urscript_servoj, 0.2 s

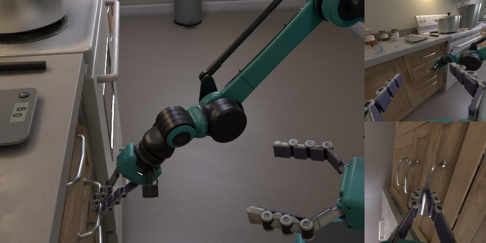R joints -14 72 133 -9 49 107, 857 3 659, 66 5 -75, 75 -1 66, 11. L joints 29 26 153 76 63 102, 591 237 930, 81 -54 -22, -53 -84 10, 116. Torso joints 18. Camera 752 626 1322, -10 -81 -58, -99 12 0
servoj([-0.2518, 1.2584, 2.3134, -0.1598, 0.8569, 1.8721]) # right
rq_move(232) # right
servoj([0.5075, 0.4543, 2.6787, 1.3183, 1.1019, 1.7840]) # left
rq_move(0) # left
set_torso([0.018])

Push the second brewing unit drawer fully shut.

servoj([-0.2455, 1.3001, 2.2605, -0.1509, 0.8461, 1.8555]) # right
rq_move(255) # right
servoj([0.5080, 0.4544, 2.6794, 1.3197, 1.1028, 1.7832]) # left
